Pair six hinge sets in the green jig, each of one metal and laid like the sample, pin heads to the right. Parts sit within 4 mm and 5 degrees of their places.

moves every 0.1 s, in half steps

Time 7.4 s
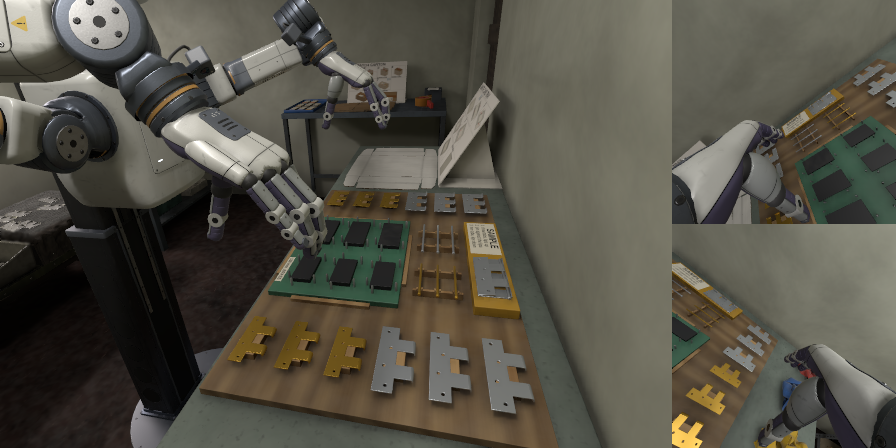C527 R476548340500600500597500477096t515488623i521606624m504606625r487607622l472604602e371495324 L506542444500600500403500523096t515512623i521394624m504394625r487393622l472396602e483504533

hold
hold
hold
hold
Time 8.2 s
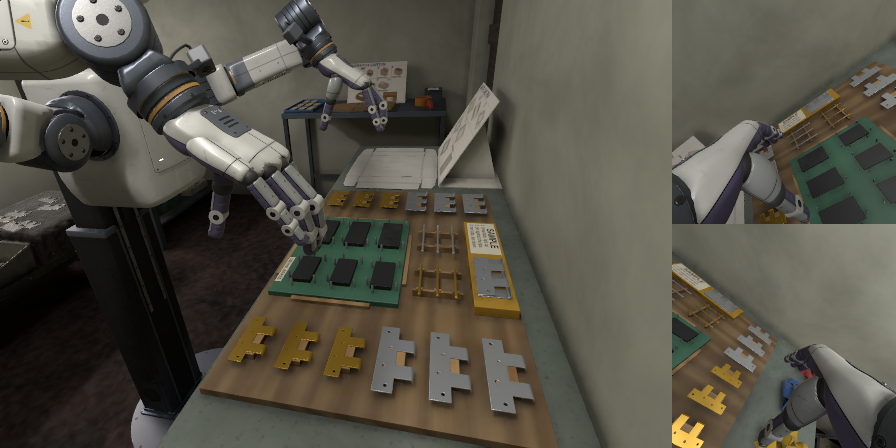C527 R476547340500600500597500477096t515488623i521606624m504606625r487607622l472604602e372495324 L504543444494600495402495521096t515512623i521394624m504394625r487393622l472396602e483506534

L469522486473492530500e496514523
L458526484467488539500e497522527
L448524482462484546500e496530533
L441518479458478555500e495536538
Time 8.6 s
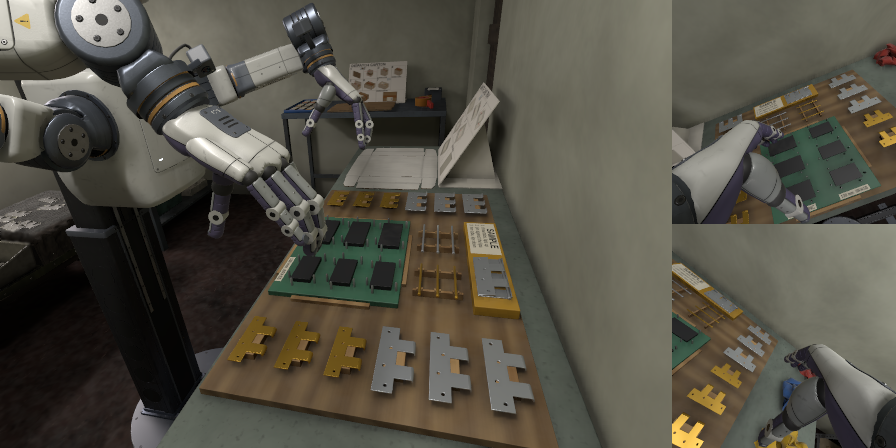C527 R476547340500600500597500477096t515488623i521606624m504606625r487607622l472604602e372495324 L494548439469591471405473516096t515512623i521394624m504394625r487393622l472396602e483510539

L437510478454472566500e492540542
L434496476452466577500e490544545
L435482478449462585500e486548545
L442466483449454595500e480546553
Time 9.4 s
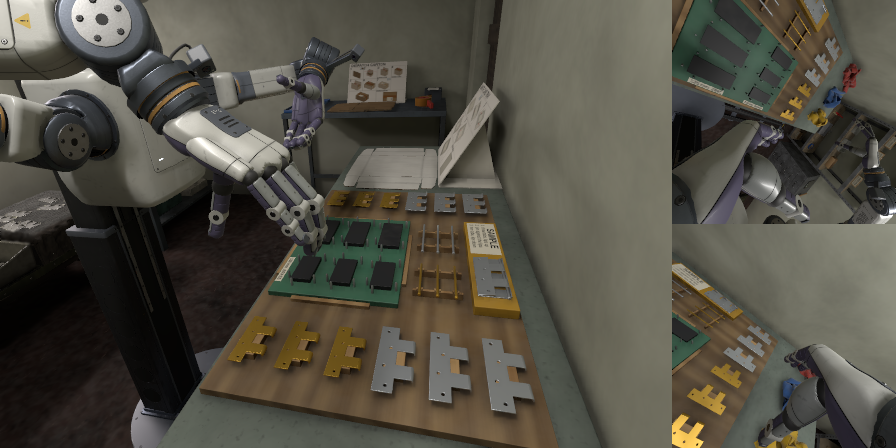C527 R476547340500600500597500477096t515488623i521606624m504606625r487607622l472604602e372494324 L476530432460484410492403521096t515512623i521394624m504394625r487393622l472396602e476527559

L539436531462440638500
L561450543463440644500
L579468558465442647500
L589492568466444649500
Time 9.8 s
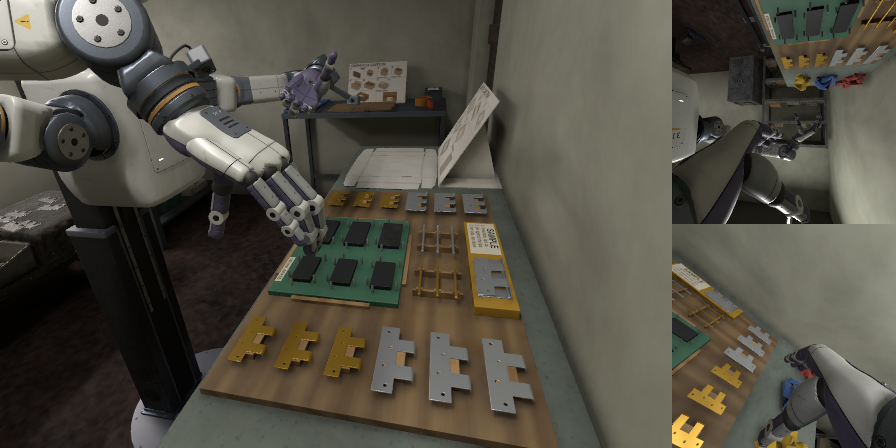C527 R476547340500600500597500477096t515488623i521606624m504606625r487607622l472604602e372494324 L492520441533457416561441553096t515512623i521394624m504394625r487393622l472396602e466536570

L593516580466444649500
L590542586465446647500
L579564593465446643500
L566584597464444641500
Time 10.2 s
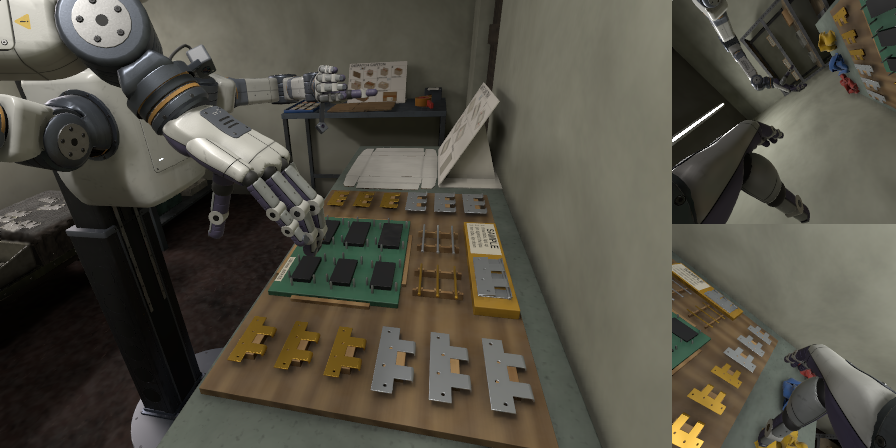C527 R476547340500600500597500477096t515488623i521606624m504606625r487607622l472604602e372495324 L511531460583505445553522582096t515512623i521394624m504394625r487393622l472396602e454538580

L545596597465444633500
L525604595465444625500
L506608593468444618500
L489606588470444610500
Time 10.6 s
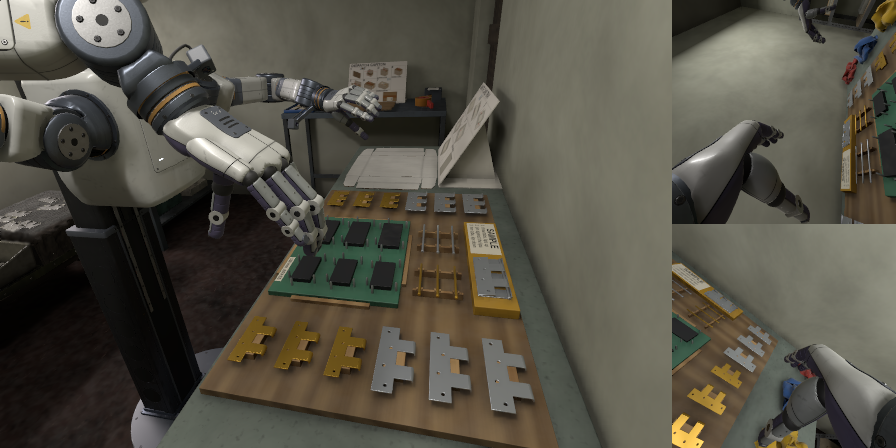C527 R476547340500600500597500477096t515488623i521606624m504606625r487607622l472604602e372494324 L514554479569564468483559579096t515512623i521394624m504394625r487393622l472396602e442537587

L475600582475444601500
L463590572479448590500
L455580564483450581500
L452570556487454572500
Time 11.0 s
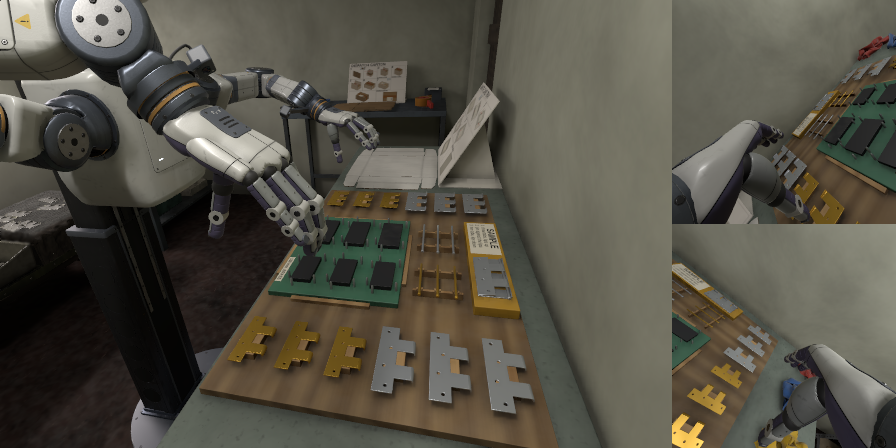C527 R476547340500600500597500477096t515488623i521606624m504606625r487607622l472604602e372494324 L506573494531592475426540554096t515512623i521394624m504394625r487393622l472396602e433533591

L452558548491460561500
L457546539493466548500
L461536532495472538500
L470526524497478529500
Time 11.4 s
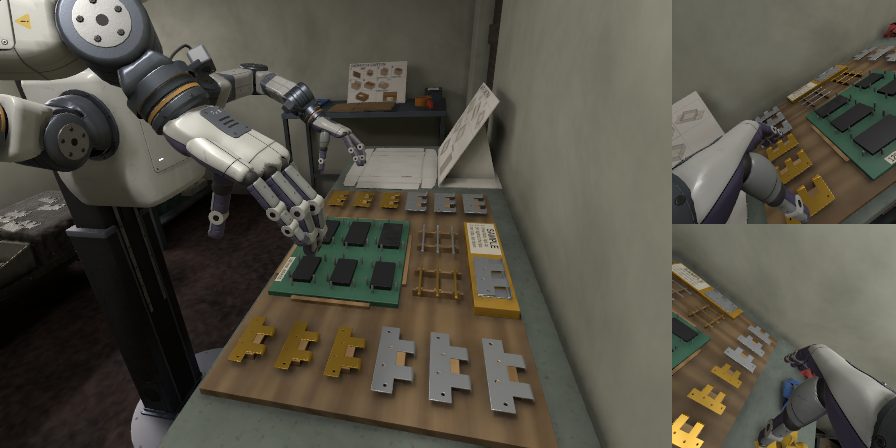C527 R476547340500600500597500477096t515488623i521606624m504606625r487607622l472604602e372494324 L497581501508596474408517536096t515512623i521394624m504394625r487393622l472396602e427530593

L479518516500486520500
L489508508500492510500
hold
hold
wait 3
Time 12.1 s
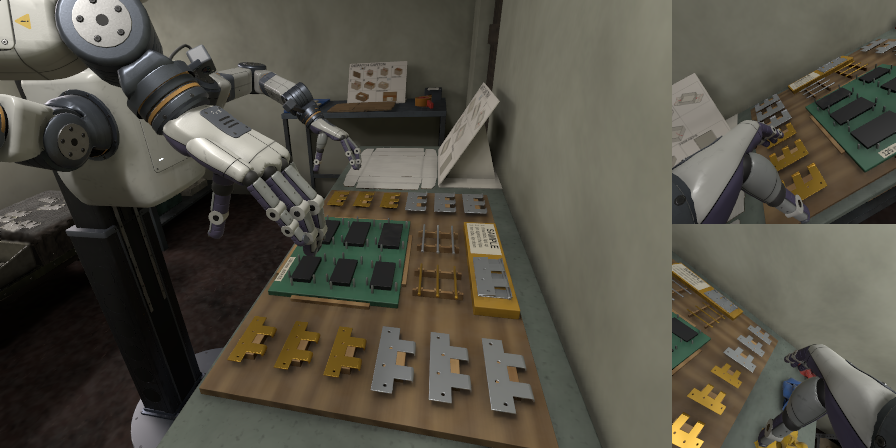C527 R476547340500600500597500477096t515488623i521606624m504606625r487607622l472604602e372494324 L494583503501597474405509529096t515512623i521394624m504394625r487393622l472396602e426529593

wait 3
Li498500500m500512501r500507501l500501501
Li496500500m500543488r500533498l502518507
Li495500500m501558464r502561474l505549500
Lm502544455r502555453l507563474
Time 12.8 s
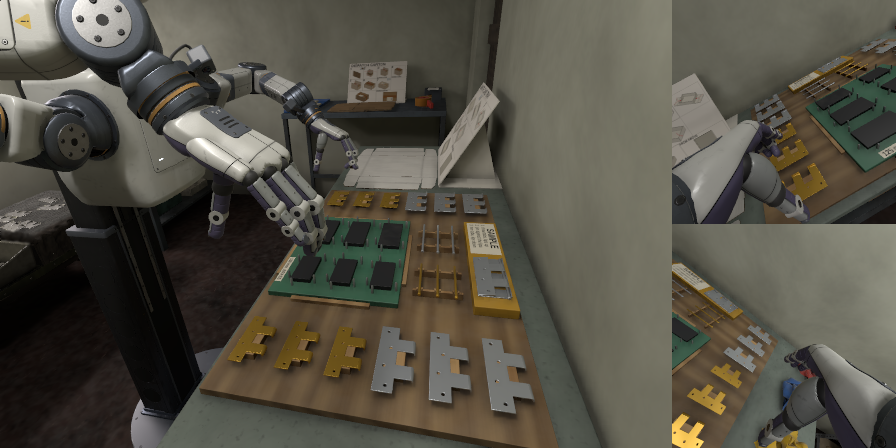C527 R476547340500600500597500477096t515488623i521606624m504606625r487607622l472604602e372494324 L494583503501597474405509529082t515512623i517394624m504437613r486430618l473417609e426529593

Li498500500m502520465r504531452l505544454
Lm501505485r502507473l503515461
Lm501502493l501500482
Lm500501495r500500494l501499493
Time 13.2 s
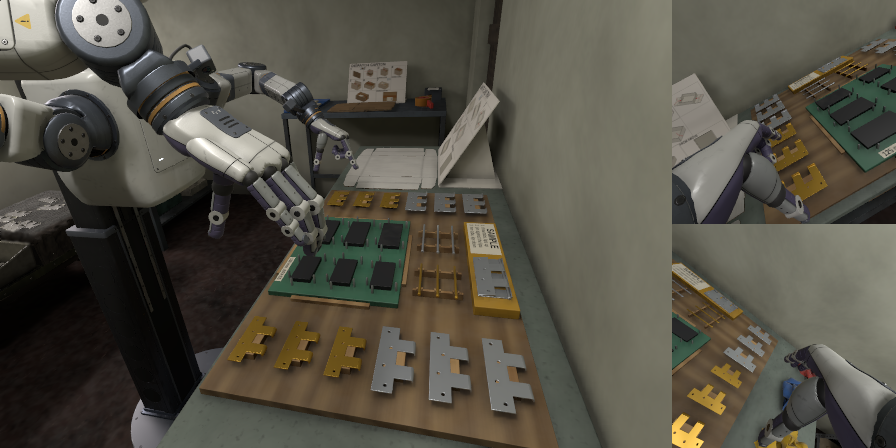C527 R476547340500600500597500477096t515488623i521606624m504606625r487607622l472604602e372494324 L494583503501597474405509529072t515512623i516395624m506456578r490460571l478461564e426529593

Rm500499500
Ri498500500m500488501r500494501l500499500 Ll500500497
Ri496500500m500457488r500467498l502482507
Ri495500500m502442464r502438474l505451500
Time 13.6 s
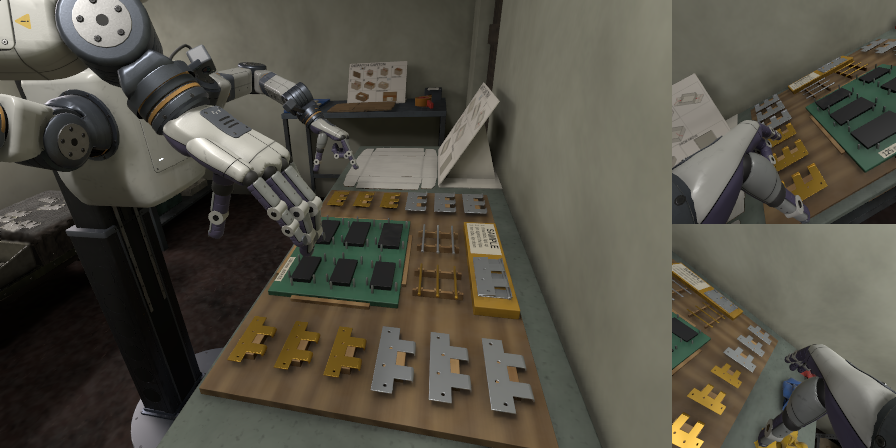C527 R476547340500600500597500477094t515488623i519606624m504589625r487596623l472600604e372494324 L494583503501597474405509529072t515512623i516394624m506457574r490460566l479461560e426529593

Rm502456455r502445453l507438474
Ri498500500m502480465r503469452l505456455
Rl503484459
Rm500498493r500499491l501499482
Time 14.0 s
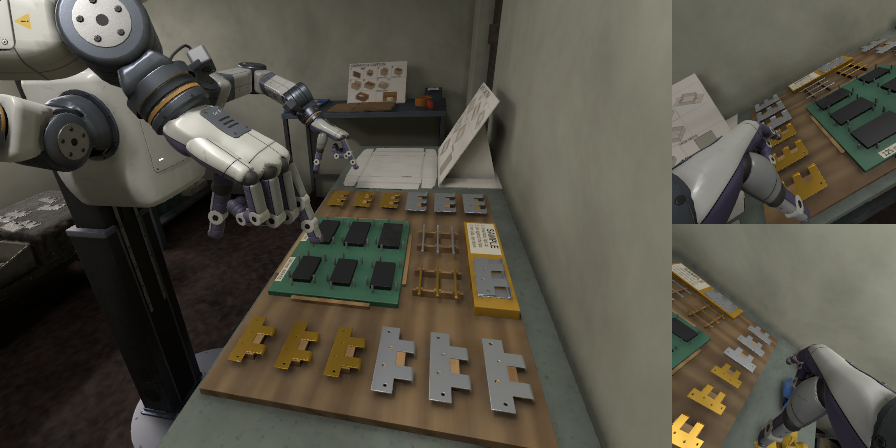C527 R476547340500600500597500477072t515488623i516605624m506544579r490540572l478538567e372494324 L494583503501597474405509529072t515512623i516394624m506457574r490460566l479461560e426529593

Rm500500495r500500498
R497508505t500510501i500490501r500501496l500500497 L502504500t500490501i500510501
R490526512504500499500t500512501i500489501 L500512500t500488501i500511501
R480550524506498499500t500513501i500487500 L500522500t500487501i500513500
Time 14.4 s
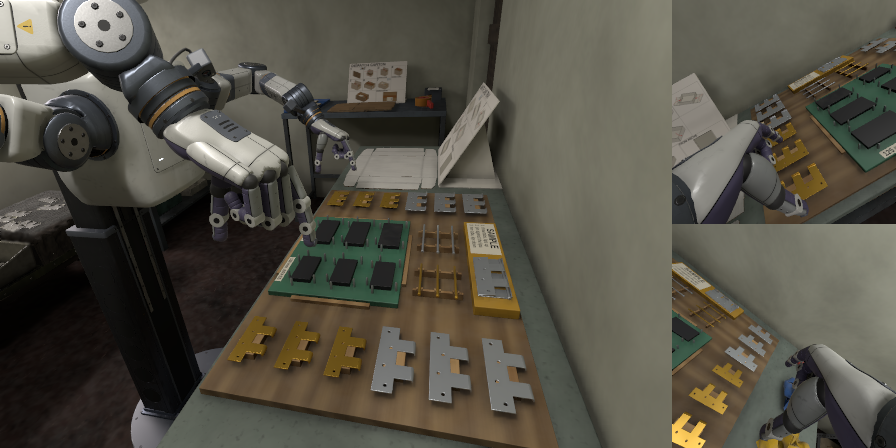C527 R475549341500600500597500477059t515496624i516596625m506544574r490540567l478539561e371495324 L494584503501597474405509529059t515504624i516403625m506457574r490460566l479461560e426529593

R470574534510498498500t500510497i499487490 L500532500t500490497i499513490
R463592540512498498500t500511490i500486484 L500538500t500489490i500514484
R461598542512498498500t501513483i501489484 L500542500t501488486i500507490
R462600544512496498500i502490491 L500544500t501487496i501504503m500500499r500499499l500500499
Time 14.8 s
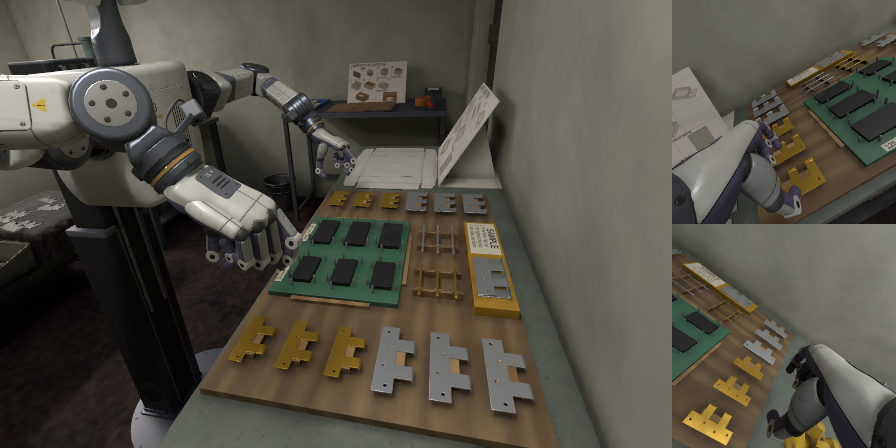C527 R469566349502600508598500478035t516511615i516579610m506544574r490540567l478539560e367509320 L494591503501597474405509529036t516489616i515420612m506457574r490460566l479461560e428530593

R461598548512496500500t501511491i502490497e477574488 L500544500t499500496i500501497m500499500r500499500l501500500
R461598548514496499500t500511497i500495500e485532499 L500542500t499498496i500503498
R460598546512498498500t501510499i500495500 L500540502t500489493i501512494m500500498r500500498l500500498
R462596544512498498500t500502499i500496500 L500534502t500500496i500499498m500500501r500501500l499500500
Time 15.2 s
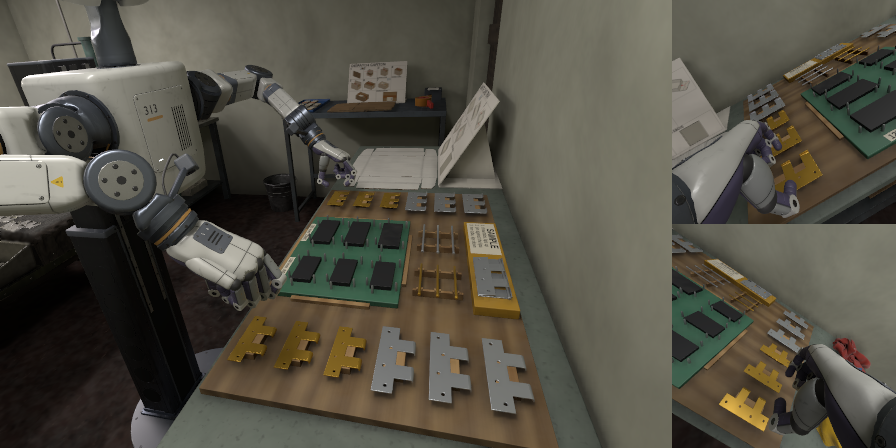C527 R461585358503599516598500481018t517524607i517570608m506544574r490540567l478539560e363519318 L494600503501597474405509529027t515482610i516424611m506456574r490460566l479461559e430533592

R465596541512498498500 L500526500t500498500i500503498m500500499r500500499l500500499
R472586532510498500500t500498500 L500516498t501506498i500494497m500500501r500500501l500500501
R483564516508498498500t500503500 Lt500504499i500496499
R493540505 Lm500500501
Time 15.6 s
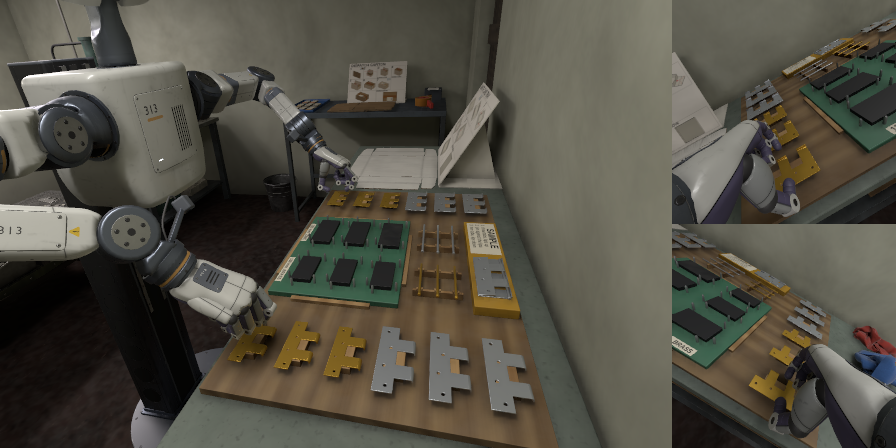C527 R456600365503597523598501482017t517523606i517567608m506544574r490540567l478539560e364525318 L494603503501597474405509529028t516483608i516424608m506456573r490460565l478461559e431534592

R498520500502500500500t500503499i501496499r500500499l501500499
Rt500502500i500499500l501500500
Rt500503499i500497499l500500499
R500498500t500500501i499501501l500501500
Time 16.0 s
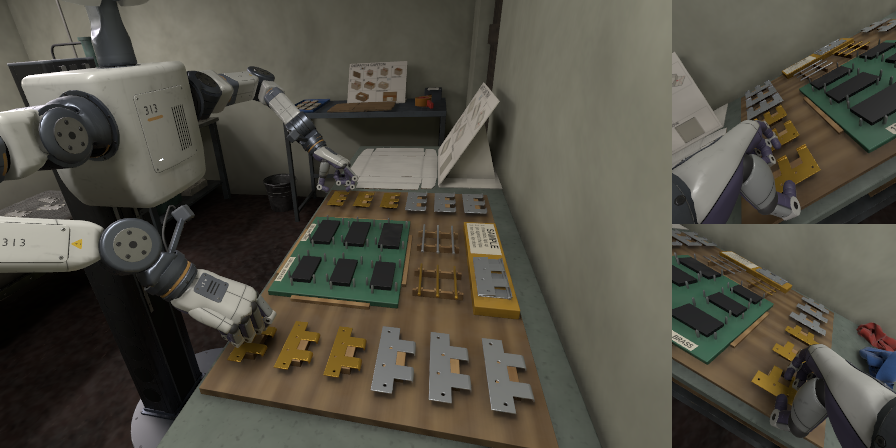C527 R455604366504597524598501482011t517528606i518565607m506544574r490540566l479539559e364526318 L494603503501597474405509529032t516485608i516421609m506456574r490460566l478461559e431534592

hold
Rl500500501
Ri500501500
R502498502
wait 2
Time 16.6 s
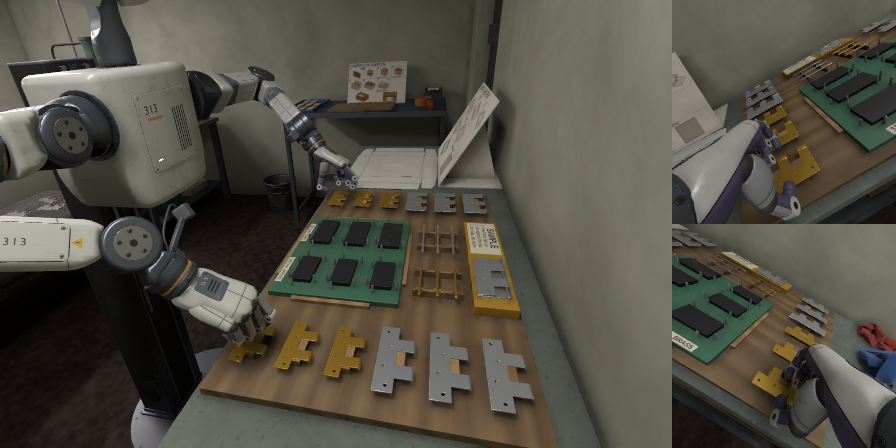C527 R456604366504597524598501482013t517527607i517567608m506544574r490540566l478539560e364526318 L494603503501597474405509529032t516485608i516421609m506456574r490460566l478461559e431534592

Rl501500500
hold
L500502500
L502516502
L503532504
L503534504
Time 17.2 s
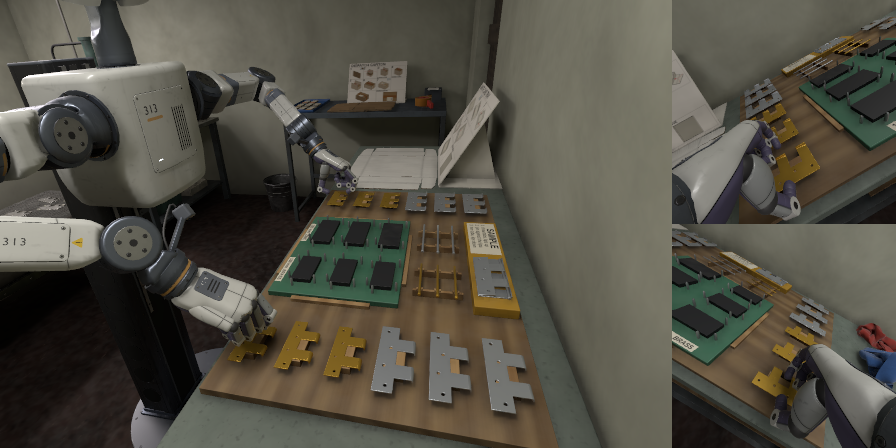C527 R456604366504597524598501482013t517527607i517567608m506544574r490540566l479539560e364526318 L494605503501597474405509529032t516485608i516421609m506456574r490460566l478461559e431535592

L500522502
L500510500
hold
hold
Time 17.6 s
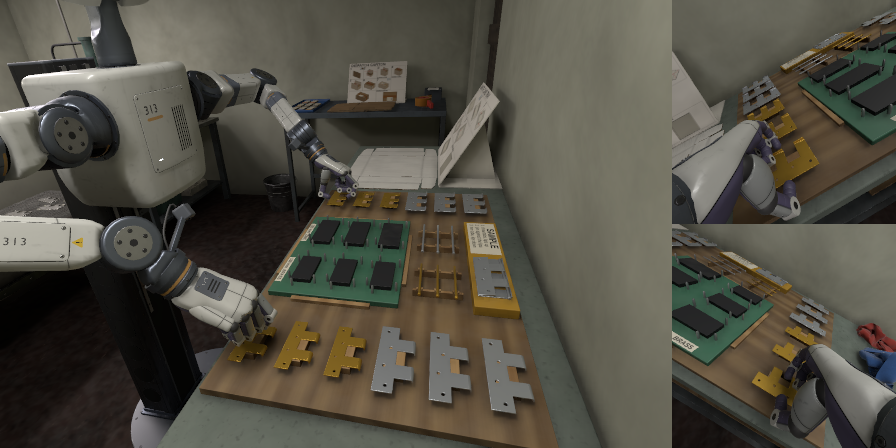C527 R456604366504597524598501482013t517527607i517567608m506544574r490540566l479539560e364526318 L495609504501597474405509529032t516485608i516421609m506456574r490460566l478461559e432536591

hold
Lt501496499i500501500
Lt500497500i500503500m500500499
Lt500498499i500503499m500501500
Lt500501500i500501500
Lt500498500i500502500m500500499r500500499l501500499
Lt500497500i500502500m500500497r500500497l501500498
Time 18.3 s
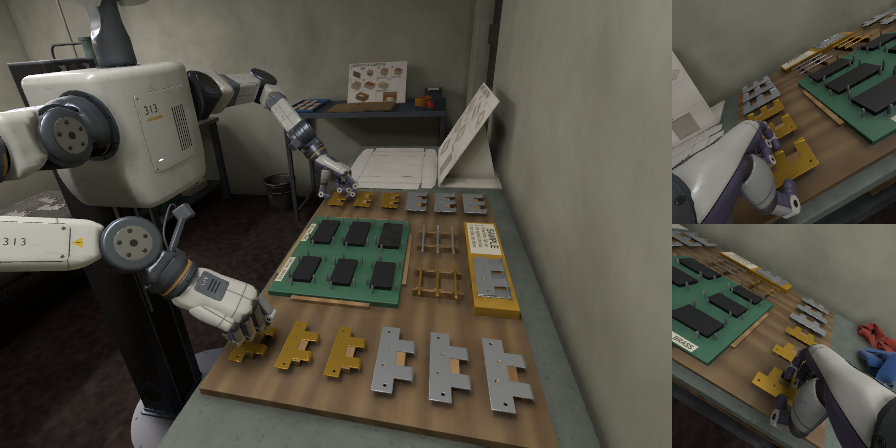C527 R456604366504597524598501482013t517527607i517567608m506544574r490540566l479539560e364526318 L495609504501597474405509529029t516484608i516423609m506457574r490460566l478461559e432536591

L500496500i500503499l501500497
L500484500m500500497r500500497
L501466496t501496498i501505498m500500497r500500497l500499498
L504444487500502500500t501495498i501505498m500500497l500499498
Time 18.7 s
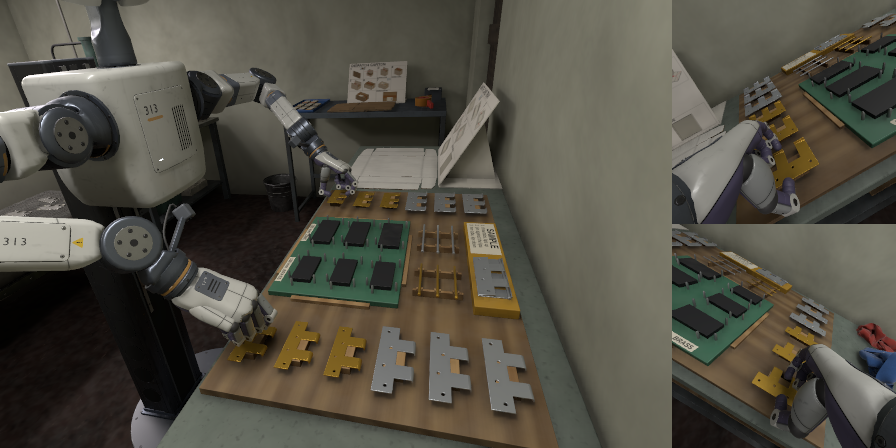C527 R456604366504597524598501482013t517527607i517567608m506544574r490540566l479539560e364526318 L495606504501597475405509529027t516482608i516424608m506457570r490460562l479461556e431535592

L507438464t501494498i501506498m500500497r500499498
L513450432t500493498m500500497r500499498l500499498
L520470402i501507498m500500497r500499497l500499498
L525488387m500500497l500499498
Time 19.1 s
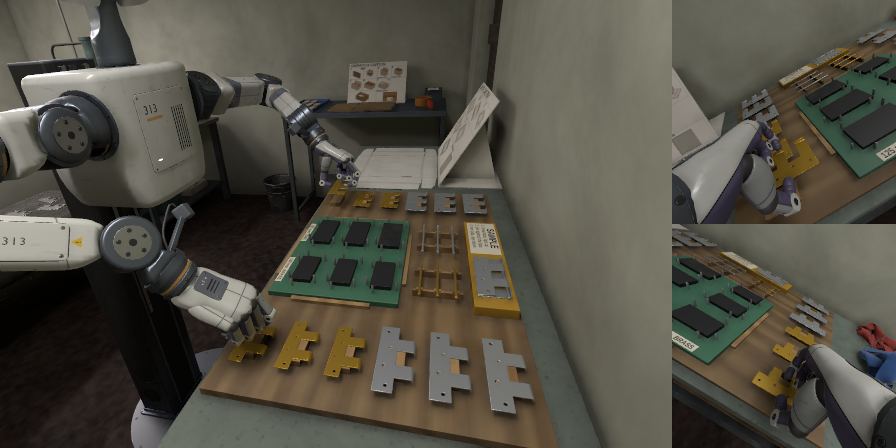C527 R455604366504597524598501482013t517527607i517567608m506544574r490540566l479539560e364527318 L497597492501597474405509530027t517482607i516424608m506457566r490459559l479459553e440541588

L527496385500500498500
L523500388m500499498r499499498l500499498
L523500388
L523500388
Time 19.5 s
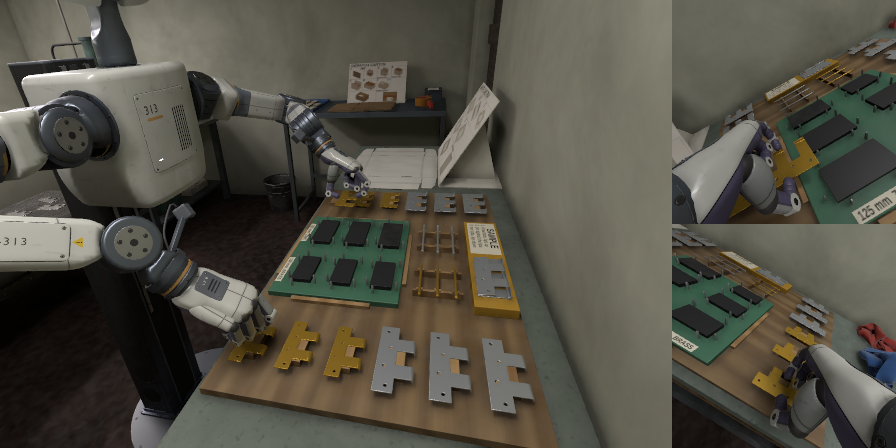C527 R456604366504597524598501482013t517527607i517567608m506544574r490540566l479539560e364527318 L502596469501597474405509530027t517482607i516424608m506456563r490458557l478458551e460556571

L523500388
L525498385500498498500m500499499r500499499
L523498388
L523498388
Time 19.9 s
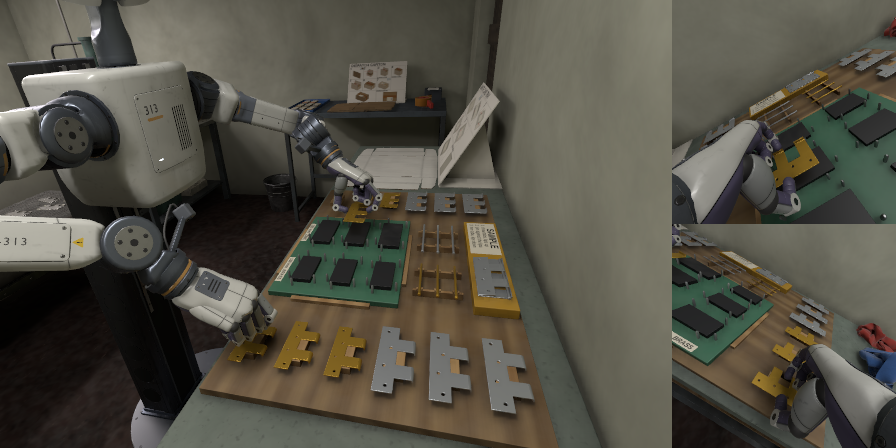C527 R456604366504597524598501482013t517527607i517567608m506544574r490540566l479539560e364527318 L506596447502597474405510529027t517482607i516424608m506455563r490458556l478458551e473565549

L523498388
L523500388500500498500
L523500388e530504390
L523500390e524496391
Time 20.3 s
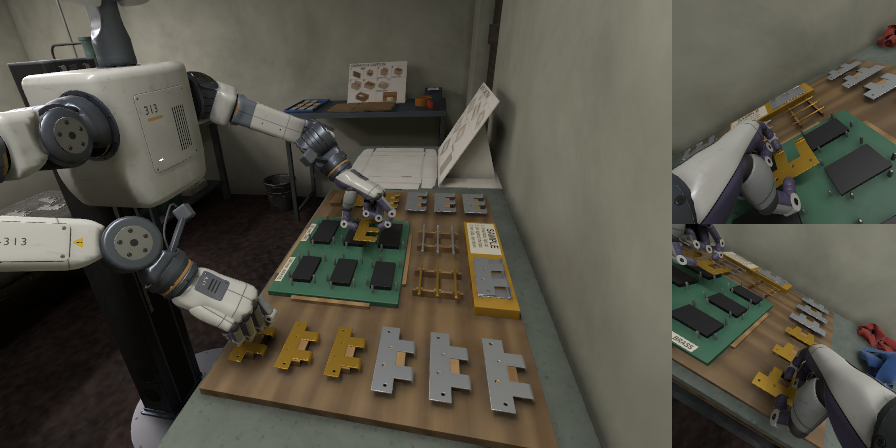C527 R456604366504597524598501482013t517527607i517567608m506544574r490540566l479539560e364527318 L511596425502597474405510529028t517482607i516424608m506455562r490457556l478458551e480568527

L523500390498500498500e516494393
L522504394e509496398
L518512415
L512522447500500498500
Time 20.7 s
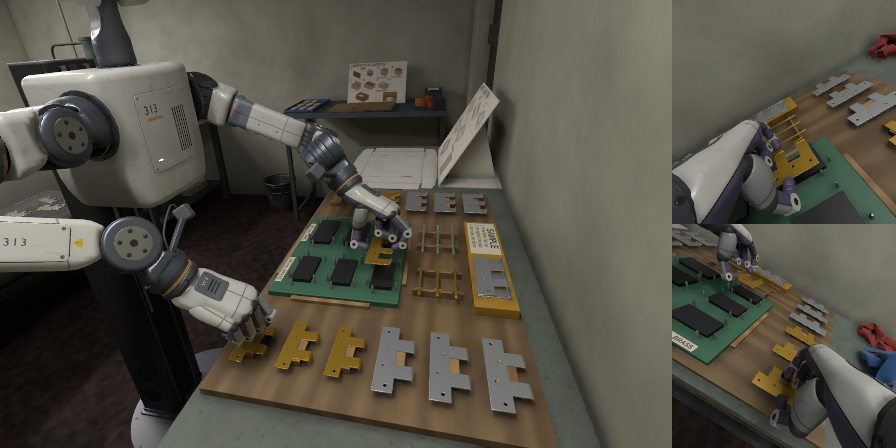C527 R456604366504597524598501482013t517527607i517567608m506544574r490540566l479539560e364527318 L515597404502596474405510529028t517482607i516424608m506455562r490457556l478458551e482567507

L506526476
hold
hold
L500500502
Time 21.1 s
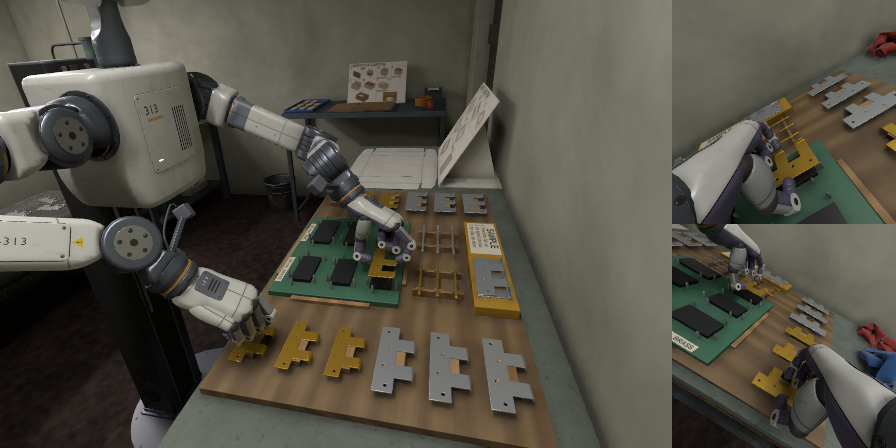C527 R456604366504597524598501482013t517527607i517567608m506544574r490540566l479539560e364526318 L515601401503596474405511529028t517482607i516424608m506455562r490457556l478458551e482568504

hold
hold
L498508500
L496518501500500498500
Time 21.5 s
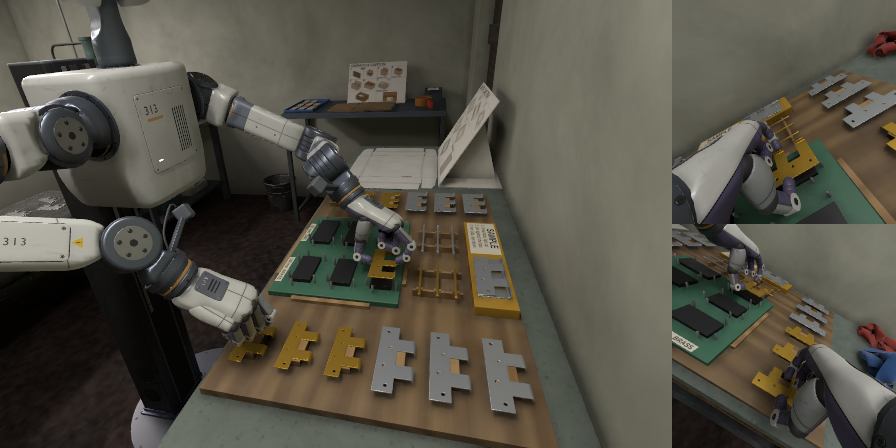C527 R456604366504597524598501482013t517527607i517567608m506544574r490540566l479539560e364526318 L515602401503596474405511529028t517482607i516424608m506455562r490457556l478458551e481569504

L496526501
L498524500
L500518500
L500512502t498493498i501508497
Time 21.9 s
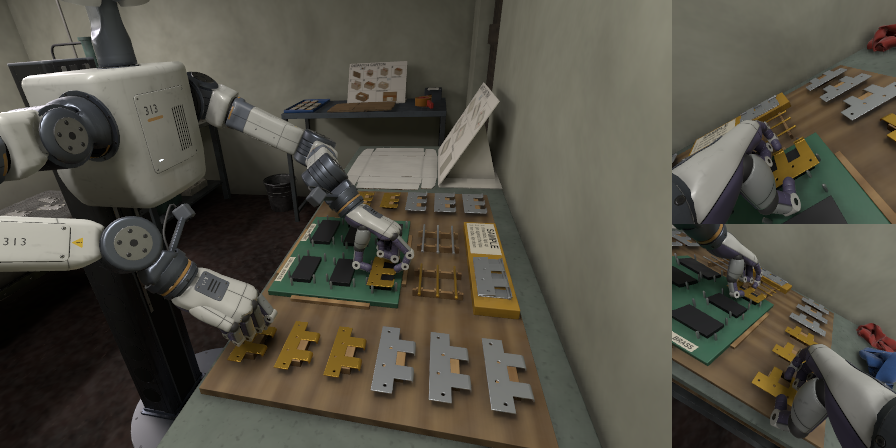C527 R456604366504597524598501482013t517527607i517567608m506544574r490540566l479539560e364526318 L515606401504596474405512529028t517482607i516424608m506455562r490457556l478458551e480571504

L500506500
L500504500
hold
hold
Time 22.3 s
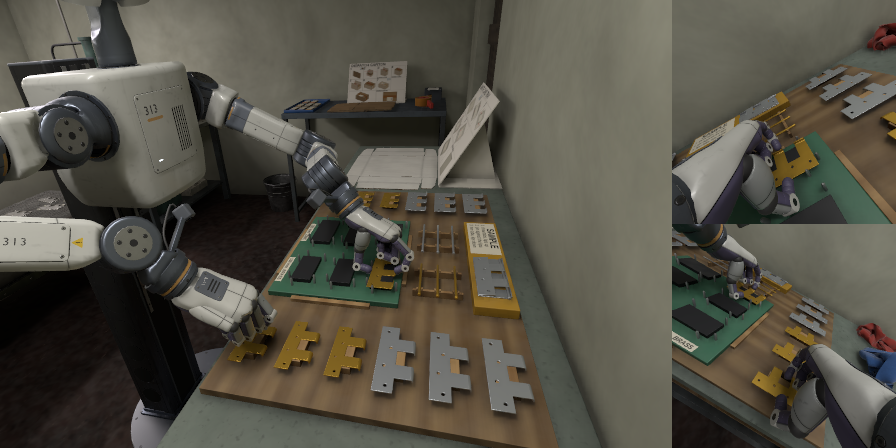C527 R456604366504597524598501482013t517527607i517567608m506544574r490540566l479539560e364526318 L515607401504596474405512529028t515482607i516424608m506455562r490457556l478458551e480572504

hold
Lt500496499i501504498
Lt500499500i500501500
Lt500502500i500498500
Lt499504502i499497502
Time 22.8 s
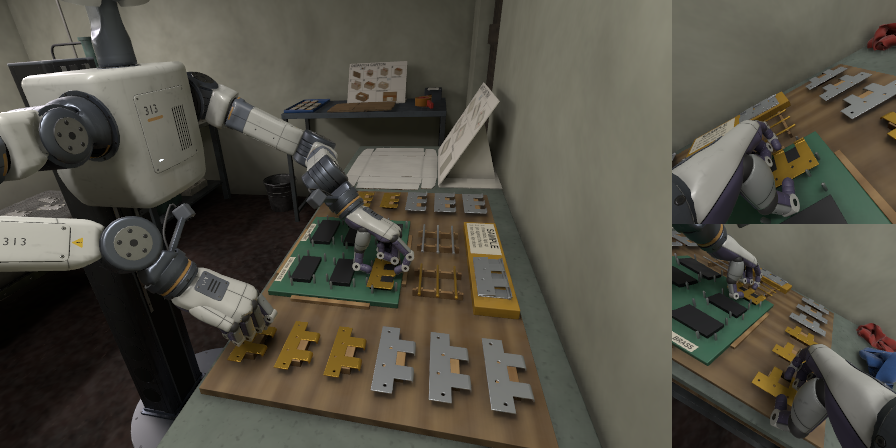C527 R456604366504597524598501482013t517527607i517567608m506544574r490540566l479539560e364526318 L515607401504596474405512529029t515483607i516423608m506455562r490457556l478458551e480572504

hold
Lt500502501m500501504r500500503l501502502
L500494500m500502507r500501503l500501503
L500484500m500501508r500502507l501502506
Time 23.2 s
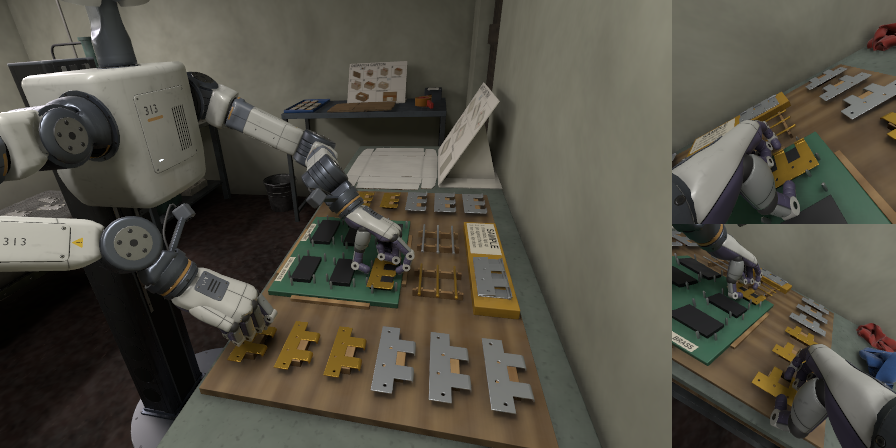C527 R456604366504597524598501482013t517527607i517567608m506544574r490540566l479539560e364527318 L515606401504596474405512529032t515485608i515421610m506456567r490458559l478459553e480572504

L511472496500500502500i500500499m500501507r500501504l500501504
L532462488501500504500m500500505e515466483
L556466475501500506500r500500502l500500502
L575484467502500508500
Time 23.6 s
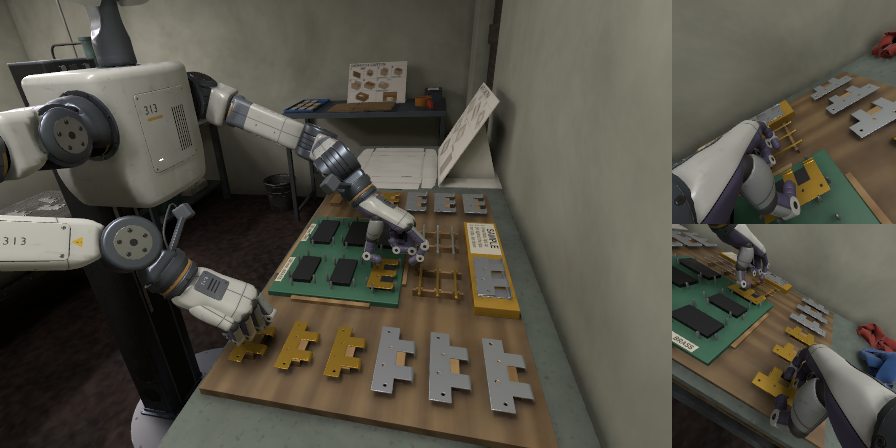C527 R456604366504597524598501482013t517527607i517567608m506544574r490540566l479539560e364526318 L522600398501597474405509529032t515485608i516421609m506457574r490459563l478460557e482566501

R500502498 L575506465502500508500m500500501r500500502
L553520478501500506500r500500502l501500501
L526524489
Ll500500501
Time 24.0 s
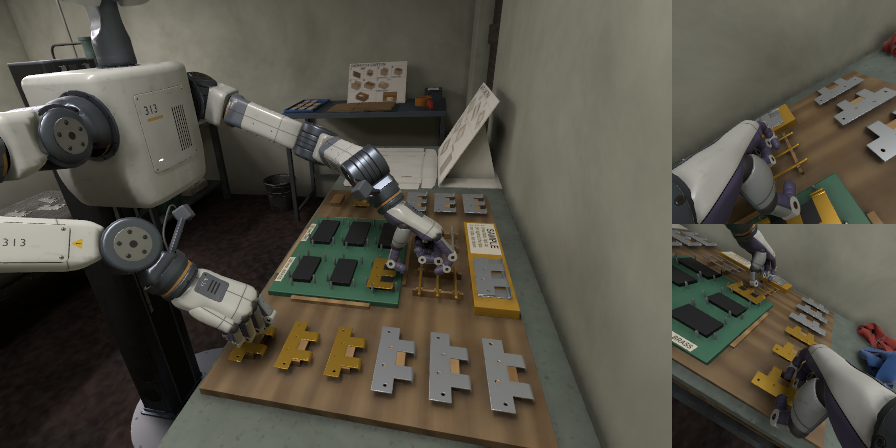C527 R456604366504597524598501482013t517527607i517567608m506544574r490540566l479539560e364526318 L531603394497597475405505530032t515485608i516421609m506457574r490459565l479460559e482564493

L502506500r500501501l500501501
hold
R500500500
Lt501497498i501505499
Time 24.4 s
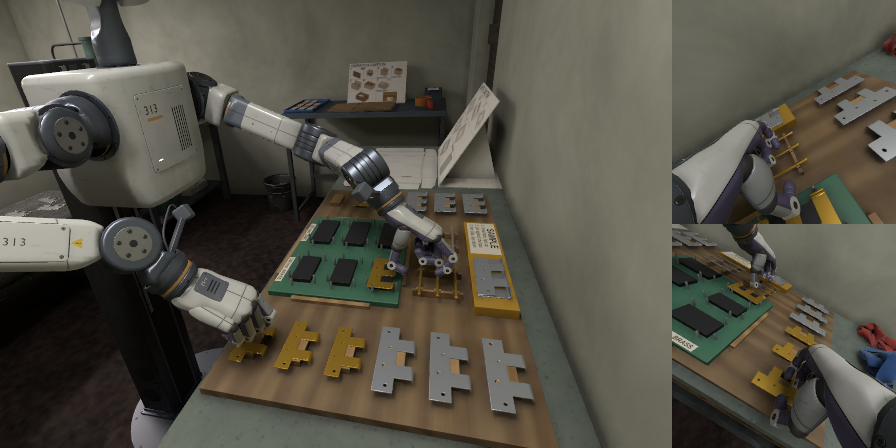C527 R456604366504597524598501482013t517527607i517567608m506544574r490540566l479539560e364526318 L532603394498597475405505529032t515485608i516421609m506457574r490460566l478461560e482564492

Lt502488498i502512499
L500504502500498500500
L500506500t501489499i501512499
L500506500i501511500
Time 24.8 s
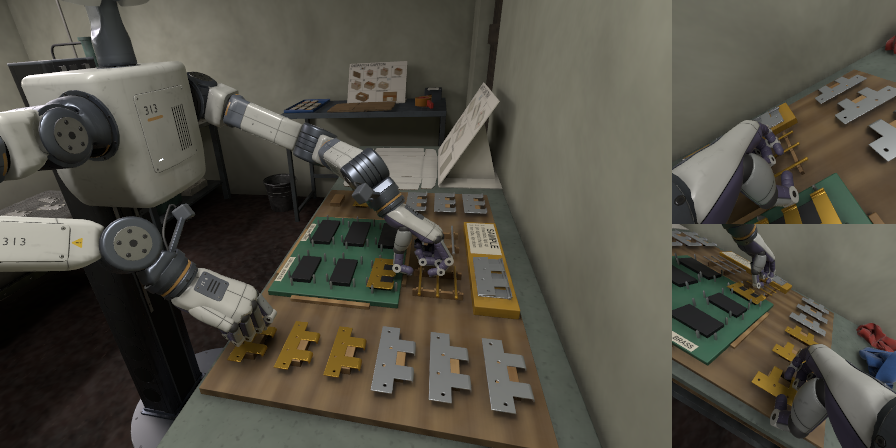C527 R456604366504597524598501482013t517527607i517567608m506544574r490540566l479539560e364526318 L532604394498597475404505529012t517473606i517435608m506457574r490460566l478461560e481564492

L500506500t500496500i500505500
L500508500t500496500i500505500
L500510500t500495500i500501500
L500510500t500503499i501504499m500500499r500500499
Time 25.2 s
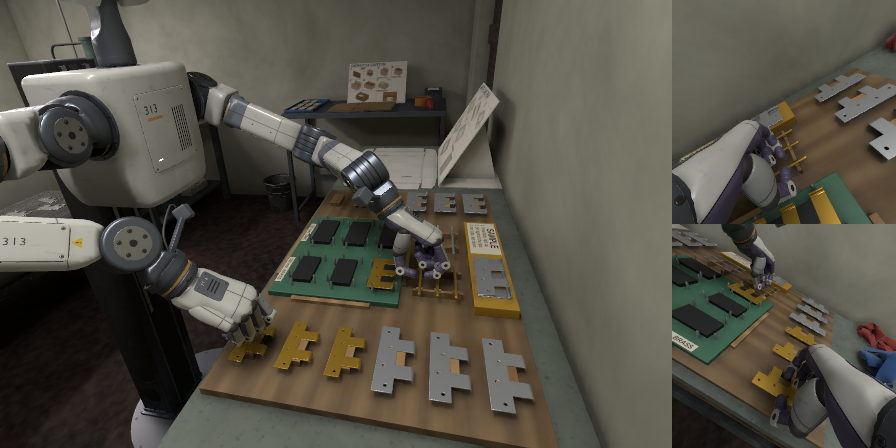C527 R456604366504597524598501482013t517527607i517567608m506544574r490540566l479539560e364526318 L532605394498597475404505529004t517468607i518440608m506457574r490460566l478461560e481565492

L500512500t500502500i500501500m500499500r500499500
L500514500t500501500
L498516500t501497499i500502499m500500499r500500499l501499499
L500514500t500495500i500501500m500500501r500500501l501500500
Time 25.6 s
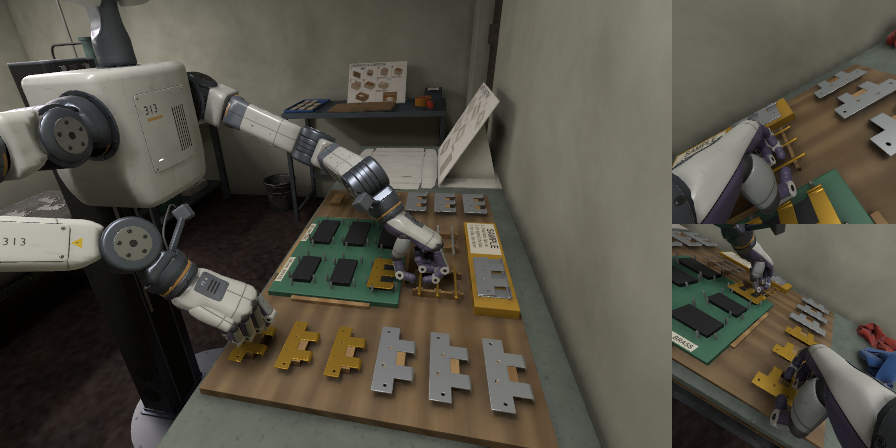C527 R456604366504597524598501482013t517527607i517567608m506544574r490540566l479539560e364526318 L531608394498597475404505529003t518467606i518442607m506456573r490460565l479461559e481566492

L500508500t500499499i500502499m500500501r500501500
Lt500497499i500503499m500500499r500500499l500500499
Lt501496498i501505497m500500497r500500497l500500497
L500500500t500501501i500499500m500500501r500500501l500500501
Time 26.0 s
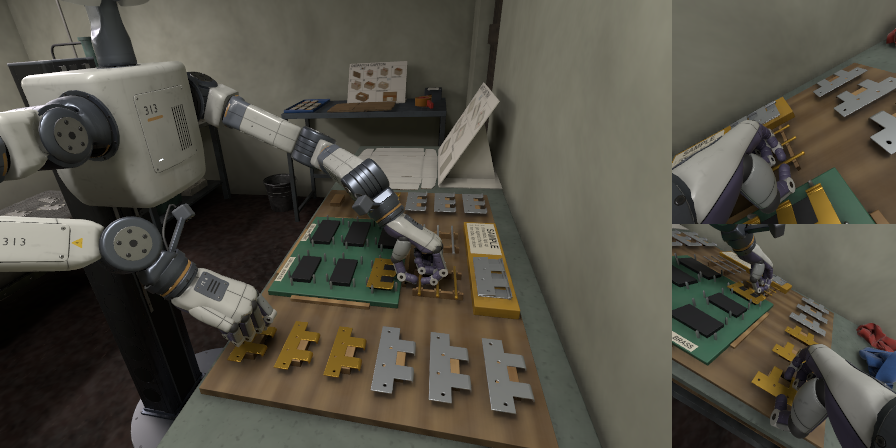C527 R456604366504597524598501482013t517527607i517567608m506544574r490540566l479539560e364526318 L531609394498597475404505529000t518464605i519445606m506457572r490460564l479461558e480567492

Lt500500502m500500502
Li499496502r500500502l500500502
Lt500496500i500503501
Lt500495500
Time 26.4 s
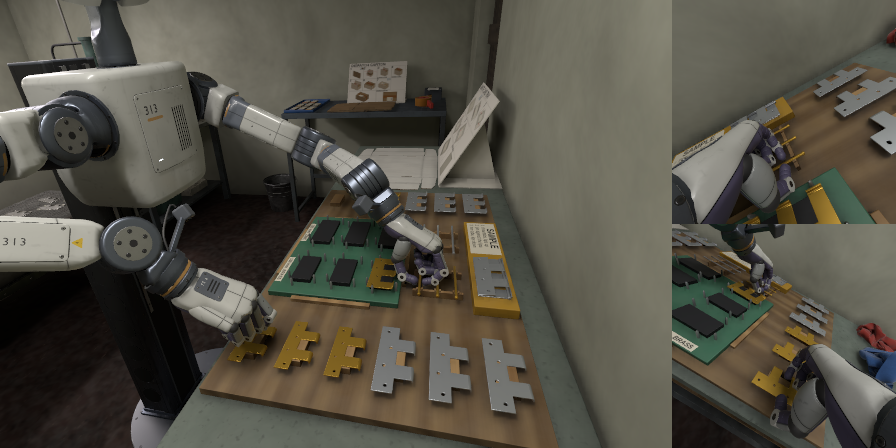C527 R456604366504597524598501482013t517527607i517567608m506544574r490540566l479539560e364526318 L532609394498597475404505529000t518463606i519443608m506457574r490460566l479461560e480567492

Lt500495500i501505500
Li501505500
L500496500t500501500i500501500
L500486500t500499498i500502498m500500499r500500499l500500499
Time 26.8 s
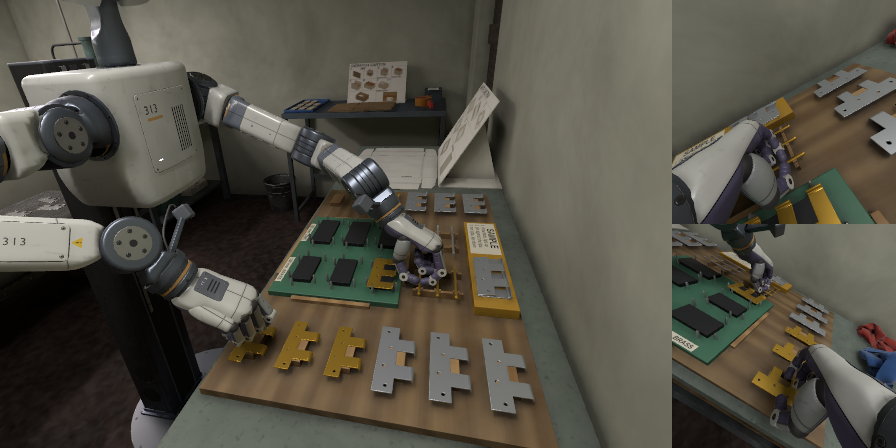C527 R456604366504597524598501482013t517527607i517567608m506544574r490540566l479539560e364526318 L531609394498597475404505529000t518461607i519446609m506457574r490460566l479461560e480566492

L496470501t501496496i501504496m500500497r500500497l501500497
L490448502500502498500t501497498i501503498e514476509
L473444505t500498499i500502499m500500497r500500497l501499497
L445460509500504498500m500500497r500500497
